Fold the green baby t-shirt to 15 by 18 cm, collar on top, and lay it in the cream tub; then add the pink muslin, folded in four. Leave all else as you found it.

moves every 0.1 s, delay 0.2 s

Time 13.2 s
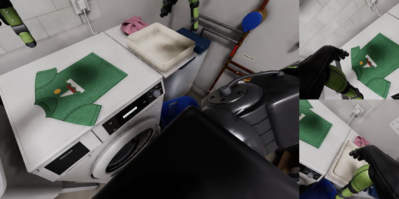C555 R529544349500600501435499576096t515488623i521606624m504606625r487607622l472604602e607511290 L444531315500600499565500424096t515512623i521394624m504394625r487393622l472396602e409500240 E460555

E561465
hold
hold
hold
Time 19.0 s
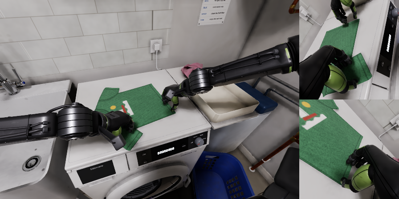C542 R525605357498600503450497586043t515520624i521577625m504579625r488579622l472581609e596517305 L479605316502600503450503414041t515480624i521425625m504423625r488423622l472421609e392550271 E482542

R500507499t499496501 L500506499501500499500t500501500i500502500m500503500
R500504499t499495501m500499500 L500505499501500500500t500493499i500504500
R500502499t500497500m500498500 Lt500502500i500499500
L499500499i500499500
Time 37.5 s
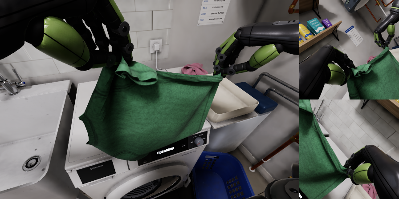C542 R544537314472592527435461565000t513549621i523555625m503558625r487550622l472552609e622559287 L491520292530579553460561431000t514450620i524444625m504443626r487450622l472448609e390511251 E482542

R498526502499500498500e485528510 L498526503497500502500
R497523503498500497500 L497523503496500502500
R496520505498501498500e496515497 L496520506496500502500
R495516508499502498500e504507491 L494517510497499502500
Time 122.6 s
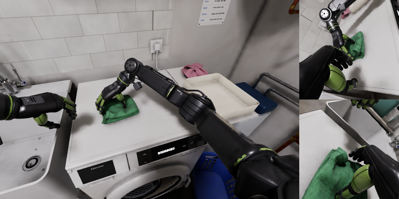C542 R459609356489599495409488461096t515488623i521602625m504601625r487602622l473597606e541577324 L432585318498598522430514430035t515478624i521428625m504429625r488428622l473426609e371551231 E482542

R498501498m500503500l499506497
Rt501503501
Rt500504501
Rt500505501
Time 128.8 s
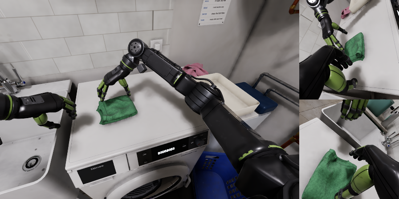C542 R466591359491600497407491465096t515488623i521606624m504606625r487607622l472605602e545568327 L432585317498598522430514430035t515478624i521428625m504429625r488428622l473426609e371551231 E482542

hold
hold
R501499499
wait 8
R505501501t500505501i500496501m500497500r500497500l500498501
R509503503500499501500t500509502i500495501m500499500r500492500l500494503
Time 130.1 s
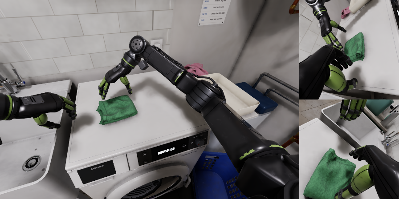C542 R467589360492600497406491466096t515488623i521606624m504606625r487607622l472605602e546566327 L432585317498598522430514430035t515478624i521428625m504429625r488428622l473426609e371551230 E482542

R512504504t500513503i500493502m500497501r500492500l500494503
R513506504500498501500t499507500i500489500m500490500r500493500l500495503
R513507505500498501500i500489500m500488500r500491500l501496502
R514507505499498501500t500506499i500491499m500489499r500491500l501494503
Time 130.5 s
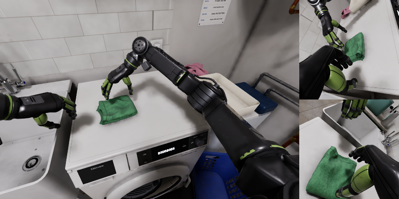C542 R470591361491600497407491465091t516496625i521600625m504604625r487600622l472600605e548567327 L432585317498598522430514430035t515478624i521428625m504429625r488428622l473426609e371551231 E482542

R514508505499498501500t500505500i500497500m500489500r500490500l501492503
R513509504500498501500t500511500i500491500m500490500r500491500l500492502
R512509504500498501500t500511500i500495500m500490500r500496500l500492501
R510509504t500509500i500491500m500491500r500491500l500489500
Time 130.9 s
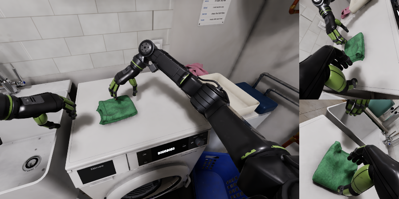C542 R475595364490599496408489462070t515504624i521588625m504589625r488589622l473592608e551569327 L432585317498598522430514430035t515478624i521428625m504429625r488428622l473426609e371551230 E482542

R507509502t500501500i500499500m500499500r500493500l500493500
R505509501500499500500t500504500i500496500m500499500r500493500l500494500
R503510500t500503500i500495500m500495500r500496500l500497500
R501511499t500504500m500495500
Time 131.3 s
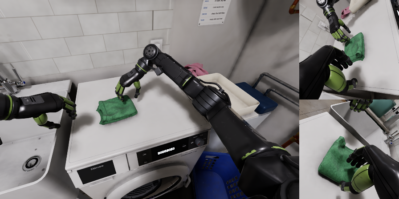C542 R479599365489599495409488460051t515514624i521580626m504579625r488579622l473580609e552572326 L432585317498598522430514430035t515478624i521428625m504429625r488428622l473426609e371551230 E482542

R501512499t500504500i500496500m500496500l500499500
R501512499t500505500i500497500m500499500
R501512499t500502500i500499500m500499500
R501511499t500504500i500496500m500498500r500493500l500493500
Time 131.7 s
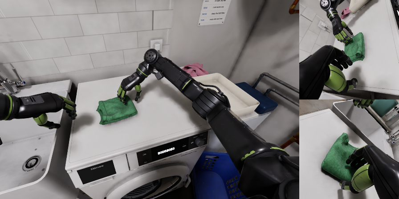C542 R480605366489599495409488460042t515518624i521575626m504575625r488575622l473577609e553574326 L432585317498598522430514430035t515478624i521428625m504429625r488428622l473426609e371551230 E482542

R501509499t500499500i500501500m500499500r500499500l500499500
R500506499t500499500i500501500l500501500
Rm500501500r500503499
Rr500502500
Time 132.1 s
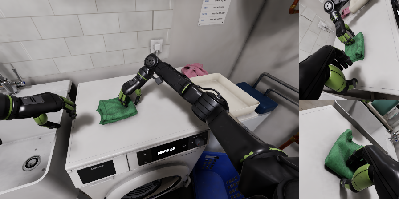C542 R480610366489599495409488460036t515521624i521572626m504573625r488571622l473573609e552576325 L432585317498598522430514430035t515478624i521428625m504429625r488428622l473426609e371551230 E482542

Rr500502500l500501500
Ri500502500r500502500
R501501499
hold
R501502499m500501501
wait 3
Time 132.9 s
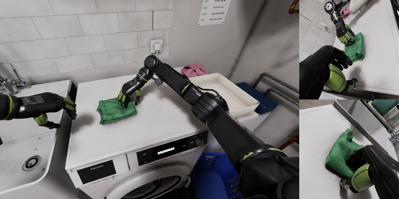C542 R479610366489599495409488460039t515520624i521574625m504574625r488575621l472576609e552577325 L431585317498598522430514430035t515478624i521428625m504429625r488428622l473426609e371551231 E482542

R500503499i500501500r500496501l500497500
R499503498t500505500i500498500m500499500r500493500l500494500
R498503498t501511498i500495499m500497499r500494500
R498503498t501512498i500495499
R499502498t501514497i500493499m500496500r500497500l500497500
R499502498t501511497i500493499m500496500r500497500
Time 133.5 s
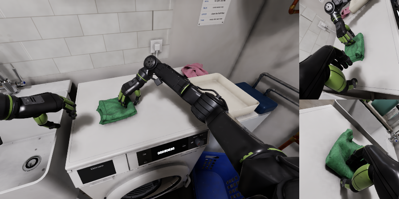C542 R479610366488599495409488460032t515524624i521571625m504571625r488570622l472571609e552577325 L431585318498598522430514430035t515478624i521428625m504429625r488428622l473426609e371551231 E482542

R499503498t500509498i500494499m500496500r500497500l500497500
R500503498t500506499i500494499m500497500r500497500l500497500
R500503498m500497500r500497500l500496500
R500503498t500504499i500495499m500497500r500497500
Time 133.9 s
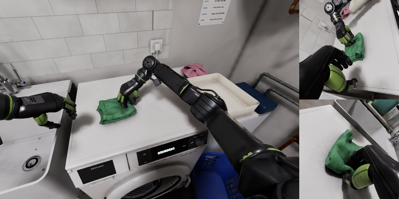C542 R477611365488599495409487460012t516538621i521564624m504566624r488566621l472568609e551577325 L431585318498598522430514430035t515478624i521428625m504429625r488428622l473426609e371551231 E482542

R500503498t500504499i500495500m500497500r500497501l500497500
R500503498t500504499
R500503499t500505499r500498500l500498500
R500504499i499496499m500498500r500498500l500497500
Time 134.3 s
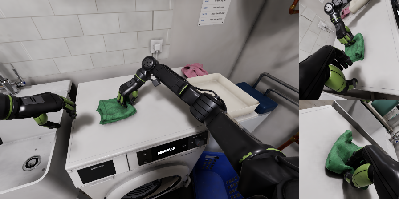C542 R476610365488599495409487460005t516541621i521560623m504562623r488562621l472564609e551577325 L431585318498598522430514430035t515478624i521428625m504429625r488428622l473426609e371551231 E482542

R500504498t500506498i499495499m500497500r500498500
R499504498r500498500
R499504498t500506498m500498500l500499500
Rt501507498i500495499m500498500r500499500l500499500
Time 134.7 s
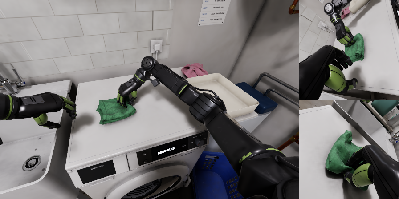C542 R476610364488599495409488460003t516542621i520559624m504560623r488559621l472561609e550577325 L431585318498598522430514430035t515478624i521428625m504429625r488428622l473426609e371551231 E482542

R500504498r500499500l500498500
Rt501508497i500495498m500498500
Ri500494498m500498500r500499501
hold
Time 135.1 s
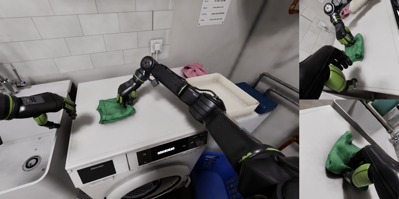C542 R475610364488599496409488460002t516541622i520558624m504559624r488557621l472559609e550577325 L431585318498598522430514430035t515478624i521428625m504429625r488428622l473426609e371551231 E482542

hold
Rl501499500
R501504499t500509497m500498500
R500501498
R499496497r500499500
R498491496i500493498e501494502
R497485496m500498499l500499500
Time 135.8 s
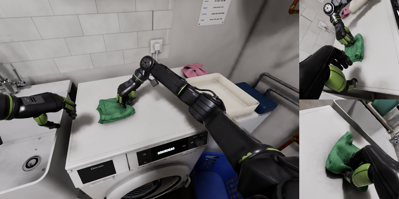C542 R475610364489599495409488460001t516542622i521558624m504558624r488556622l473557609e550577325 L431585318498598522430514430035t515478624i521428625m504429625r488428622l473426609e371551231 E482542

R498481495
R498478494t501509497m501497499
R498477495
R498477495r500499500
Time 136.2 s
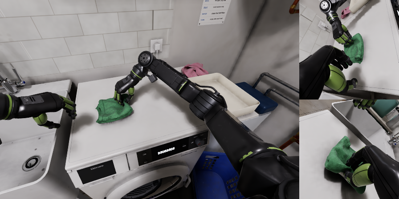C542 R473603362489599495409488460001t516542622i521558625m504558624r488555622l473556609e550574326 L432584317498598522430514430035t515478624i521428625m504429625r488428622l473426609e371550231 E482542

R499478496i499492497m500497499
R501478496t500510496
R502478495500501500500l500499500
R503477496500502500500
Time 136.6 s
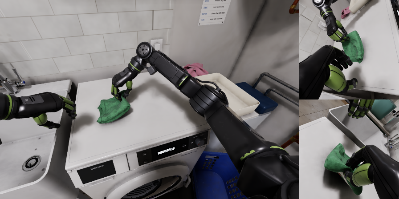C542 R472594360489599495409488460001t516542622i521558625m504557624r488554622l473556609e550570327 L432584317498598522430514430035t515478624i521428625m504429625r488428622l473426609e371550230 E482542

R504476496500503499500
R505475496501505498500
R505475495501506497500
R505475494501507496500
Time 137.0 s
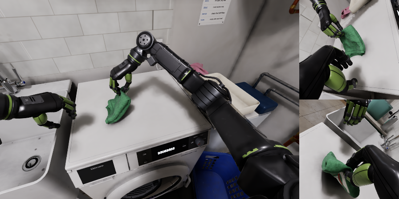C542 R473584359490599496408489463000t516542622i520558625m504557624r488554622l473555609e551566327 L432584317498598522430514430035t515478624i521428625m504429625r488428622l473426609e371551230 E482542

R505475494501508496500e506483502
R506476495501508496500
R507478495501508496500i500492498
R507480495501509496500
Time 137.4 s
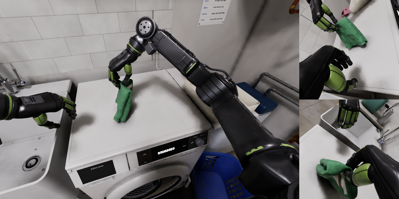C542 R475573357496600498404495474000t516542622i520558625m504557624r488554622l473555609e553561328 L432584317498598522430514430035t515478624i521428625m504429625r488428622l473426609e371551231 E482542

R510481496501510497500
R515482496501511498500m500497499r500499500
R521482498500512498500i500492497
R527483500500514497500
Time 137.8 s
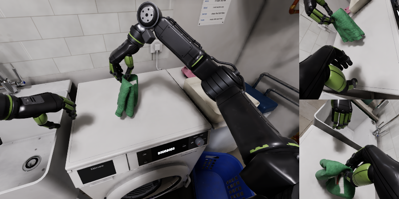C542 R479565355501600500401501488000t516542622i521558625m504557624r488554622l473555609e556555329 L432585317498598522430514430035t515478624i521428625m504429625r488428622l473426609e371551231 E482542

R530484501500514497500
R532485502500514497500i499492497
R531487503499514497500
R529488503500513498500
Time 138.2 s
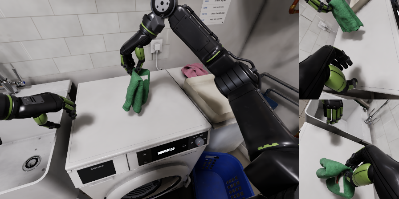C542 R491558355505600499401505509000t516542622i521557625m504557625r488553622l473555609e565552328 L431585317498598522430514430035t515478624i521428625m504429625r488428622l473426609e371551231 E482542

R524490502500511498500
R519493501500508498500
R511496500500504499500
hold
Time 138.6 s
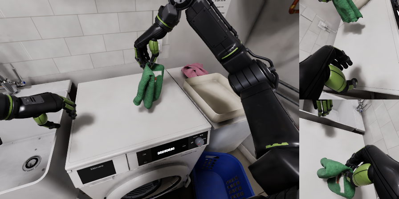C542 R502554357508600498404508527000t516542622i521557625m504557625r488553622l473555609e573549326 L431584317498598522430514430035t515478624i521428625m504429625r488428622l473426609e371551231 E482542

hold
hold
hold
hold
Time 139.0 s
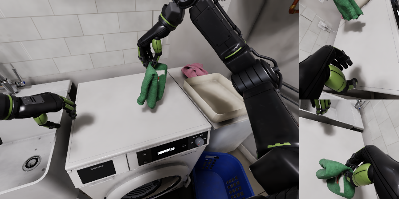C542 R504553357508600498405508529000t515542622i521557625m504557625r488553622l473555609e575549325 L431585317498598522430514430035t515478624i521428625m504429625r488428622l473426609e371551231 E482542

hold
hold
hold
hold
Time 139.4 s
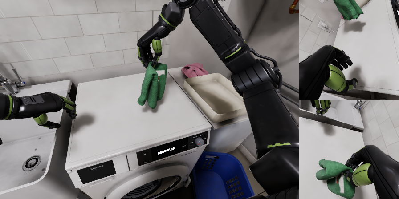C542 R504553357508600498405509529000t515542622i521557625m504557625r488553622l473555609e575549325 L431584317498598522430514430035t515478624i521428625m504429625r488428622l473426609e371551231 E482542

hold
hold
hold
hold
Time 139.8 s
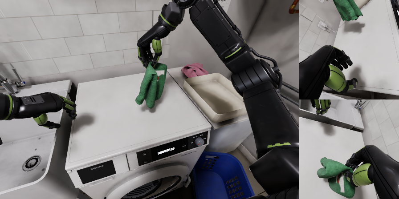C542 R504553357508600498405509529000t515542622i521557625m504557625r488553622l473555609e575549325 L431585317498598522430514430035t515478624i521428625m504429625r488428622l473426609e371551231 E482542

hold
hold
hold
hold
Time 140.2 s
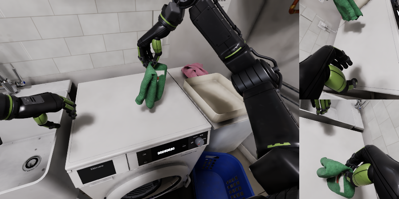C542 R504553357508600498405509529000t515542622i521557625m504557625r488553622l473555609e575549325 L431585317498598522430514430035t515478624i521428625m504429625r488428622l473426609e371551231 E482542

hold
hold
hold
hold
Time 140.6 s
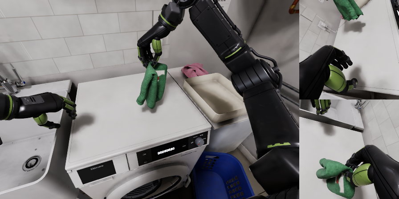C542 R504553357508600498405509529000t515542622i521557625m504557625r488553622l473555609e575549325 L431585317498598522430514430035t515478624i521428625m504429625r488428622l473426609e371551231 E482542

hold
hold
hold
hold
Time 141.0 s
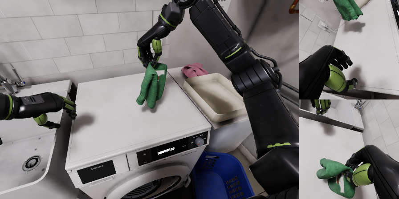C542 R504553357508600498405509529000t515542622i521557625m504557625r488553622l473555609e575549325 L431585317498598522430514430035t515478624i521428625m504429625r488428622l473426609e371551231 E482542

hold
hold
hold
hold
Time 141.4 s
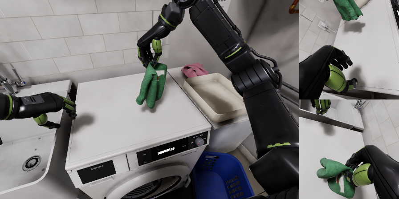C542 R504553357508600498405509529000t515542622i521557625m504557625r488553622l473555609e575549325 L431585317498598522430514430035t515478624i521428625m504429625r488428622l473426609e371551231 E482542

hold
hold
hold
hold
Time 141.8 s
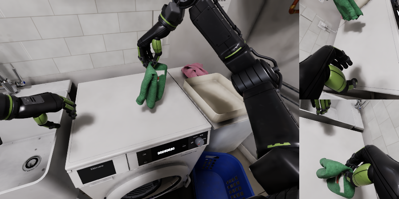C542 R504553357508600498405509529000t515542622i521557625m504557625r488553622l473555609e575549325 L431585317498598522430514430035t515478624i521428625m504429625r488428622l473426609e371551231 E482542

hold
hold
hold
hold
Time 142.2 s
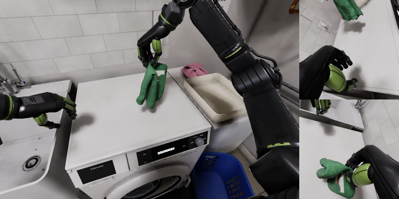C542 R504553357508600498405509529000t515542622i521557625m504557625r488553622l473555609e575549325 L431585317498598522430514430035t515478624i521428625m504429625r488428622l473426609e371551231 E482542

hold
hold
hold
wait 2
R509498500500504499500
